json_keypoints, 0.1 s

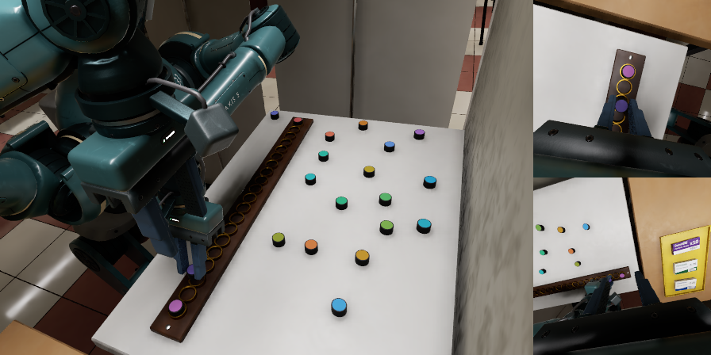R 399 -311 280, 0 0 -100, 0 -100 0, 44. L 289 -228 53, 0 -27 -96, -100 0 0, 22. Base. Camera 607 -492 532, -38 67 -63, 91 40 -12
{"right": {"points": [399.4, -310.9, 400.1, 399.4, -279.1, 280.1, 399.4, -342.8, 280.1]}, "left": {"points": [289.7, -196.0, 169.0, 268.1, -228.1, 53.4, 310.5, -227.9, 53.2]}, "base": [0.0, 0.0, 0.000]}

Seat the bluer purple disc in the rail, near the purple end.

{"right": {"points": [399.5, -310.9, 400.1, 399.4, -279.1, 280.1, 399.5, -342.8, 280.1]}, "left": {"points": [288.9, -195.5, 160.0, 270.8, -227.5, 44.4, 306.2, -227.4, 44.2]}, "base": [-0.2, 0.1, 0.000]}
